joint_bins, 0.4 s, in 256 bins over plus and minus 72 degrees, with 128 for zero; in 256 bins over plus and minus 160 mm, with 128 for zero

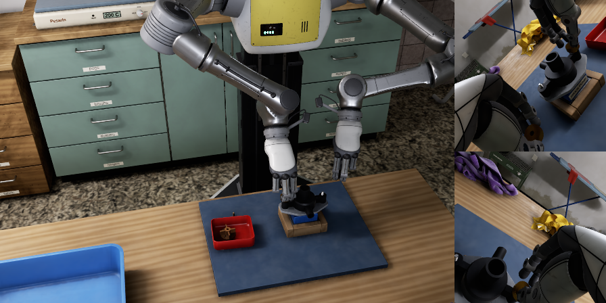R joints 93 43 -107 104 -132 58 -77, 609 -100 140, 1 0 -100, 100 -3 1, 11, tips 16 38 135, 27 66 137, 7 63 135, -11 43 71. L joints 58 47 -87 127 20 -74 88, 537 68 126, 0 0 -100, -96 28 0, 17, tips 16 -33 134, 26 -66 135, 7 -66 135, -11 -47 60. Torso joints 741. Base. Camera 1642 -366 1061, -80 9 -59, 13 99 -3

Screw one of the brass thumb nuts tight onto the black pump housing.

122 109 140 100 159 177 180 0 128 129 127 127 123 127 128 127 128 128 128 128 128 128 128 128 128 128 128 6 128 128 128 128 128 128 128 128 128 128 128 128 128 128 128 128
